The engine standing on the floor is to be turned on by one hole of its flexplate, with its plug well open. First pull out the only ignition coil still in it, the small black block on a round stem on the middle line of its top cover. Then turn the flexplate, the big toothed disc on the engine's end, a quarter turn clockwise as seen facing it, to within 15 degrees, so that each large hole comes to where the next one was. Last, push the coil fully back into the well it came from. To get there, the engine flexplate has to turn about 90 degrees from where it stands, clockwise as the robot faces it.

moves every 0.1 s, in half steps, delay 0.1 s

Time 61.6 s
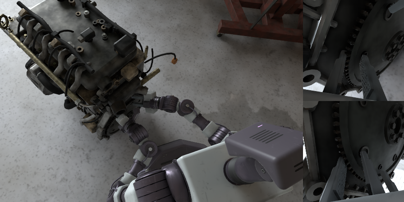C566 R501783372417549528515567427029e608751312 L482782353452560564559576473028e495751252

hold
R505528526506510492500 L506508525512502494500
R502524520511510489500 L503508515516502489500
R502518514515510487500 L501506506521502486500
R501512508515508487500 L498508499518500486510
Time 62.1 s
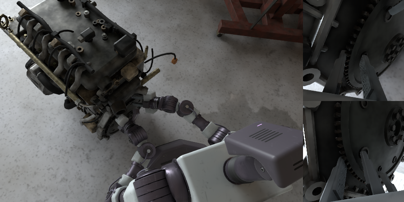C566 R501783372421552531517569429029e608752311 L483782353456558569562575477028e491750247

R499506504514506488500 L498508499511498489506
R497500498514504488510 L498508493505498494500
R495498496512502494506 L502494478505498494500
R496496492 L504486462509500492500
R508486486506502499500 L496494459518500486500
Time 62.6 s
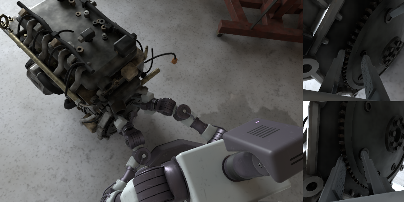C566 R500783372426556537522573435034e608752309 L483782350460556572568571482034e487747240

R517476478506502495500 L484510465525500481500
R508476473515502487500 L478524470528500476500
R488482470523500480500 L477528474528500474500
R475488470527500475500 L475530483527502475500
R469490471527502475500 L475530490524502478500
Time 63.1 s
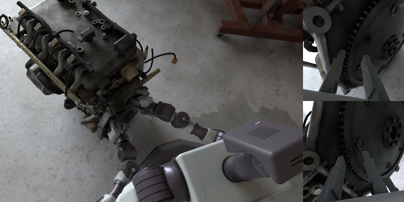C566 R500778365432559545531578445034e607753306 L478787343469546583580560496034e474737228

R467496474526502477500 L480524502517502485500
R468502480522502479500 L490516510
R474506495514502485500 L496506515
R482510504 L499504512
R488510509
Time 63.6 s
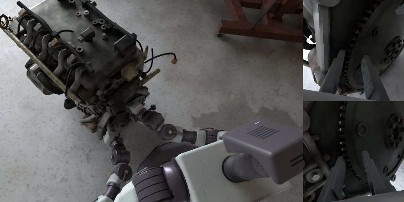C566 R493779362442560554542580456034e598750310 L475791345473542587584555500034e473736229

R495506506
R498502503
hold
hold
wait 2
R499500502500500500466 L500500500500500500466
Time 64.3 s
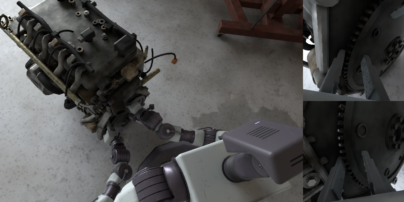C566 R492780363442561554541580456034e597750310 L475791345473542586584555500034e473736229

L500500503
hold
R498498503502500501500
hold
hold
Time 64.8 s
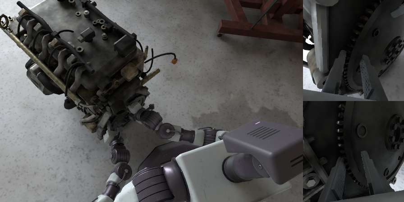C566 R492780363442561553543579456031e597750310 L475791345473543586584554499029e472736229

L500500503502498501500
hold
hold
R495504509499502507500 L500500510499498504500
R496508515497502510500 L501500518498498506500
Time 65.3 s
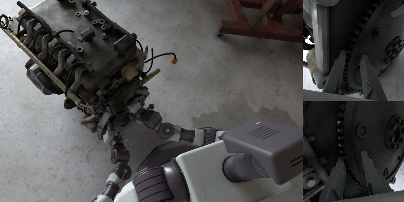C566 R492780363442562553543578455031e597749310 L475791345473543586584554499029e472736229

R497510520496502512500 L500498523495498509500
R498512522496502512500 L503498525495498509500
R500512523494502511500 L505496526495498509500
R504514528494502511500 L507492531497498508500
R505514529495502509500 L507492533498500506500
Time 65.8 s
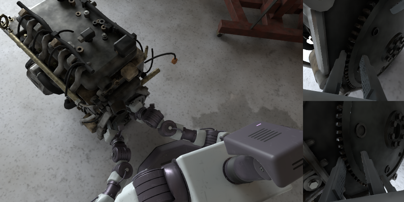C566 R492780363438562549539578451030e599750309 L475791345470548582581559495028e473737231

R507514533498504509500 L509490535501500506500
R509516535499504507500 L510488536
R510516536499504507500 L512486537505498504500
R512516537501506506500 L513486538506498502500
R512518540502506504500 L512484540506500502500
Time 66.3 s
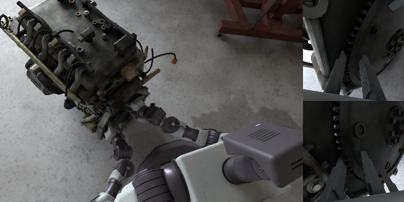C566 R492780363434561545535577447030e600751308 L475791345468551580578562492026e474738232

R514518541502506504500 L514484541507500501500
R515518542502506504500 L515482542506502502500
R515520542502508504500 L515484542508502503500
R515520542502506504500 L515484542508502503500e508512529
R515522542502506504500 L515484542508504503500e507512531
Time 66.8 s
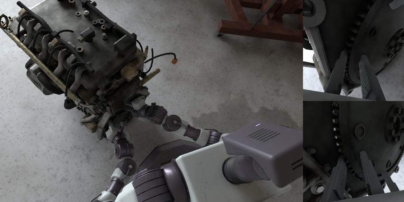C566 R493780364432560543533577445027e601751307 L475790345465552578577564491025e475739233

R517522544502506504500 L517484544505504504500e509514530
R517524544500508503500 L517484544504504505500
R517524544502508501500 L518486545
R515526542502506501500 L516486545505504504500
R517526544502506501500 L517486546505506504500
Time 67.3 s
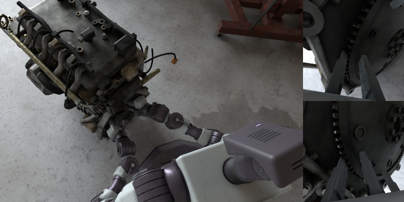C566 R494780365430558541530576442026e603752307 L476788346463554576575565490024e476740235

R517526544500506503500 L517486546504506505500
R517526544500508503500 L517488546504506505500
R517528544500508503500 L517488544504504505500
R517528544500508500500 L518490545504504505500
R517528544500506500500 L518490545504506505500
